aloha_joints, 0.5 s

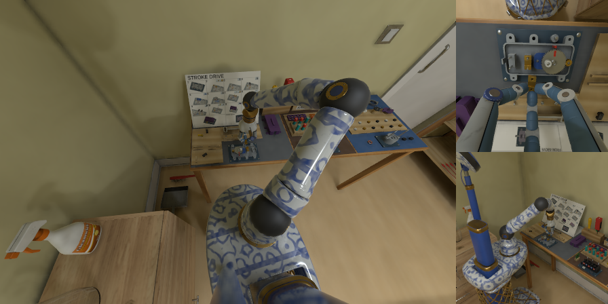R joints 57 48 61 112 -53 53 -22, 479 -87 67, 1 0 -100, 60 80 1, 6, tips 0 -15 146, 11 7 147, -4 2 145. Torso joints 528. Base. Head -14 57. Camera 7 133 729, 52 -13 -84, -25 -97 0
[1.003, 0.831, 1.060, 1.962, -0.928, 0.932, -0.381, 0.04, 0.000, -0.015, 0.146, 0.011, 0.007, 0.147, -0.004, 0.002, 0.145, 0.528, 0.000, 0.000, 0.000, -0.251, 1.001]

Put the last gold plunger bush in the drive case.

[1.129, 0.798, 1.055, 2.043, -0.932, 0.890, -0.432, 0.00, 0.000, -0.010, 0.144, 0.007, 0.001, 0.144, -0.002, 0.002, 0.144, 0.528, 0.000, 0.000, 0.000, -0.253, 1.000]
